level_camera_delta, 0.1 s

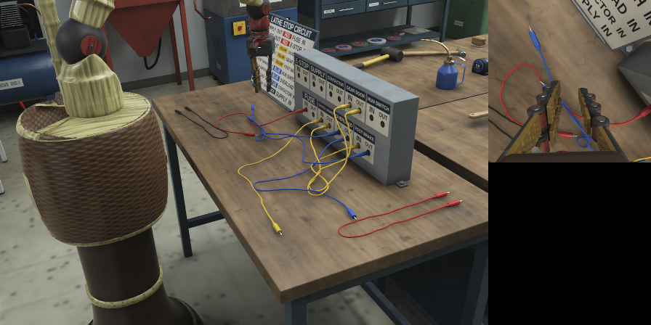R 31 585 1661, 1 100 4, 96 0 -28, 26. Base. Camera 716, -3 47 88, 100 7 0

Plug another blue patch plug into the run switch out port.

R475519554499483501500 B500500500
